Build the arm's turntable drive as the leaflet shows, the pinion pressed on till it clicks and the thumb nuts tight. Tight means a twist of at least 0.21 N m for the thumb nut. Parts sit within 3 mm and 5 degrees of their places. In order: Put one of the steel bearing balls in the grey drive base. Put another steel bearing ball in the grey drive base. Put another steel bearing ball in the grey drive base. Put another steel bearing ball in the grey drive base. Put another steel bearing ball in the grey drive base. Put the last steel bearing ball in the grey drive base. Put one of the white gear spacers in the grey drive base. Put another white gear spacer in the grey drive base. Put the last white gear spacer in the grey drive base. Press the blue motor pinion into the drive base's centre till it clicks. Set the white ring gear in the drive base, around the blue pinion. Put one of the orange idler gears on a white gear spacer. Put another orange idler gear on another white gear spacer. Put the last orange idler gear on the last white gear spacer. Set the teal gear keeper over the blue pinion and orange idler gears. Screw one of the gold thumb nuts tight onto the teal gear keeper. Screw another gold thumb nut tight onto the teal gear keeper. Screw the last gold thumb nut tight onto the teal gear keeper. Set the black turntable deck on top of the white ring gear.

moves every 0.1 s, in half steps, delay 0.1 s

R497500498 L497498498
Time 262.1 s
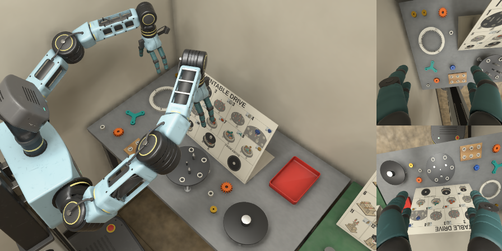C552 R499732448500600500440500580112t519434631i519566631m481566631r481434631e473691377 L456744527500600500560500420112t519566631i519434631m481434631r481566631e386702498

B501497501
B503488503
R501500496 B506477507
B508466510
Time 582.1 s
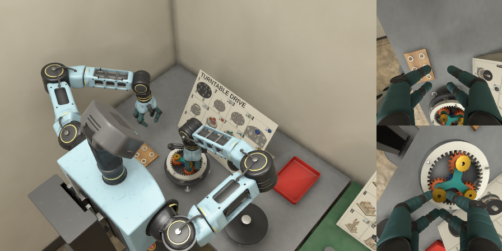C552 R495794432500600502509498600020t519482630i519519631m481506627r481494627e542715375 L448789485500600500586500551029t518522631i519477631m481478631r481522631e374720478

hold
hold
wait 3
R501502498
R501508498500498500500
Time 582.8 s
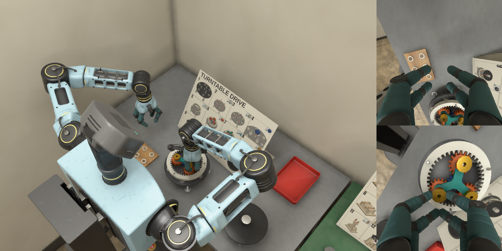C552 R495795432500600502508498600020t518482631i519518631m481506627r481494627e542716376 L448789485500600500586500551029t518522631i519477631m481478631r481522631e374720478

R501510498
R500510497
R500510497
R500508497
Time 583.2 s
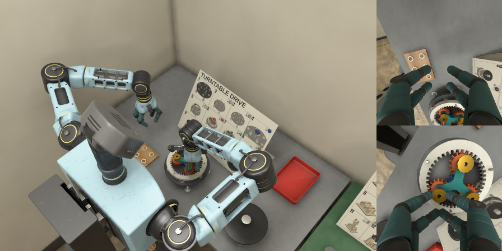C552 R495797432500600501507499600020t518482631i519518631m481506627r481494627e542717376 L448789485500600500586500551029t518522631i519477631m481478631r481522631e374720478

R500508497
R500506497
R500506497
R500504497
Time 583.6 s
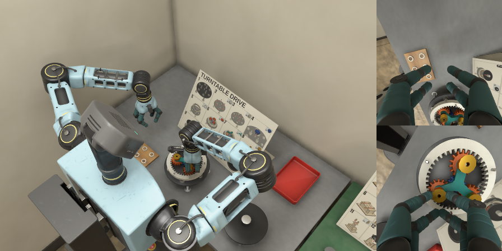C552 R495798432500600501507499600020t518482631i519518631m481506627r481494627e541717376 L448789485500600500586500551029t518522631i519477631m481478631r481522631e374720478

hold
hold
R501502496500512500500
R501502493500526500500
R500502490500548500500
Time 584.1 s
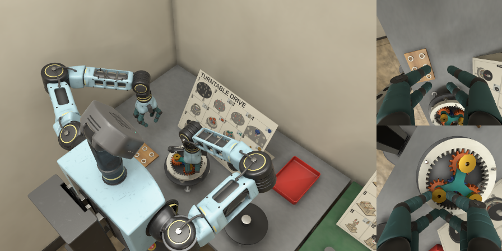C552 R495798432500600501511499599020t518482631i519518631m481506627r481494627e542718376 L448789485500600500586500551029t518522631i519477631m481478631r481522631e374720478

R497502488500570500500
R494502485500596500500e495490503
R491502483500618500500
R486502482500634500500
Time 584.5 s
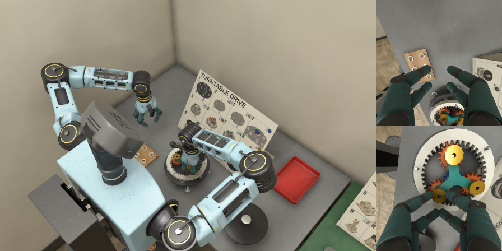C552 R494798430501600501551499586020t518482631i519518631m481506627r481494627e542717376 L448789485500600500586500551029t518522631i519477631m481478631r481522631e374720478

R482502484500640500500
R481502488498642499500
R479502491498640499500
R478502496500640500500
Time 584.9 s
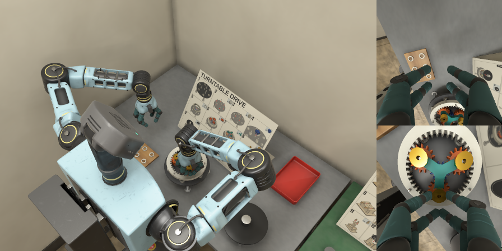C552 R491798428502600500599498513020t518482631i519518631m481506627r481494627e540715377 L448789485500600500586500551029t518522631i519477631m481478631r481522631e374720478

R479502501500642500500e485494516
R481502505500642500500e481492518
R483502509500642500500
R485502513500640500500 L500500497
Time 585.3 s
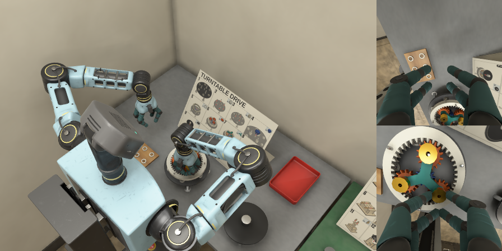C552 R488799429501600499583498444020t518482631i519518631m481506627r481494627e538714379 L448789485500600500586500551029t518522631i519477631m481478631r481522631e374720478

R488502516502640501500
R492502517502642501500
R495502519502642501500
R500502520500642500500
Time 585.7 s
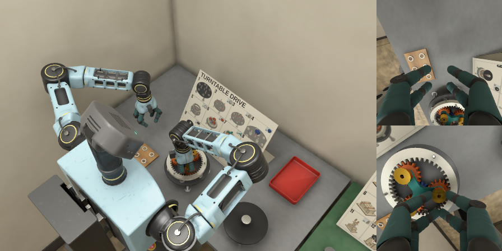C552 R486799432500600499516499401020t518482631i519518631m481506627r481494627e536714382 L448789485500600500586500551029t518522631i519477631m481478631r481522631e374720478

R505502519500640500500e488490509
R509502517502640501500
R513500515502640501500
R516500512502642501500t500513496i499475488
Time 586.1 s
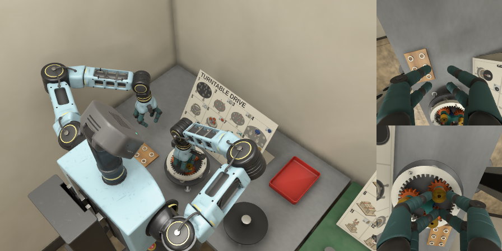C552 R487799435499600499439499421020t518482631i519518631m481506627r481494627e534712383 L448789485500600500586500551029t518522631i519477631m481478631r481522631e374720478

R518502509500642500500
R522502504500642500500
R523500500500642500500
R524500496502642501500e498476493
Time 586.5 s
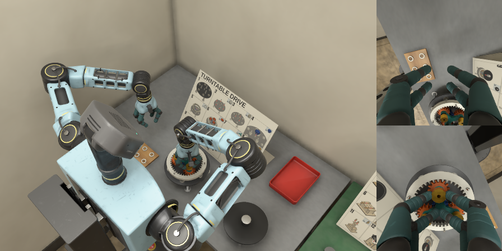C552 R490799437499600500400499491020t518481631i519518630m481506627r481494627e533710383 L448789485500600500586500551029t518522631i519477631m481478631r481522631e374720478

R521500493502634501500
R516500492500594500500
R508500493500550500500
hold
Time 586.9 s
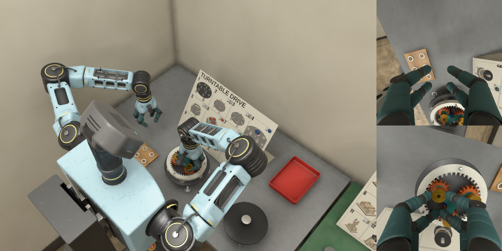C552 R493799436499600501418499557020t518481631i519518630m481506627r481494627e533706382 L448789485500600500586500551029t518522631i519477631m481478631r481522631e374720478

Rt501514495i499476488
Ri499476488
Ri499476488
R501502498501498498500t500507498i499487495m500495498r500505498
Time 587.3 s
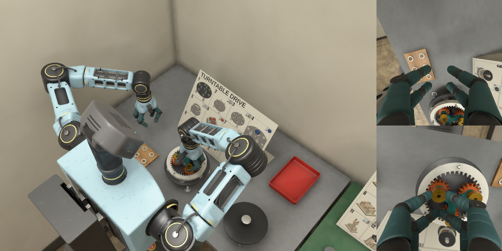C552 R493799436499600501420499560020t519481631i519518630m481506627r481494627e533706382 L448789485500600500586500551029t518522631i519477631m481478631r481522631e374720478

R501502498501494498500t499500500i500500501m500499500r500499500
R498500499500486500500t500498500i500502500m500502500r500498500
R497500500500476500500t500496500i500504500m500504500r500496500
R493500502500448500500
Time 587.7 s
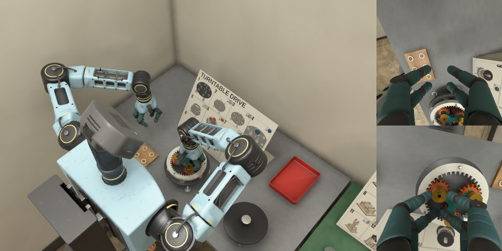C552 R493799436499600501417499556025t518480631i519521631m481507627r481492627e533706382 L448789485500600500586500551029t518522631i519477631m481478631r481522631e374720478

R486500502500410500500
R480500500500380500500t500501500i500499500m500507501r500494501
R478500498500364500500t500501500i500499500m500509503r500491503
R478500496501358498500m500510503r500491503
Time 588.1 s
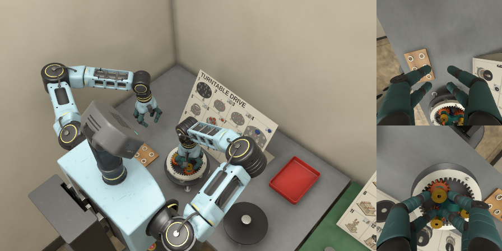C552 R490799437499600500400499497028t518478631i519522631m481514628r481486628e533709383 L448789485500600500586500551029t518522631i519477631m481478631r481522631e374720478

R479498491501356498500i500501500r500493502
R481500485501356498500t500499500m500505501r500495501
R485498480501356498500m500503501r500497501
R489500479501356498500
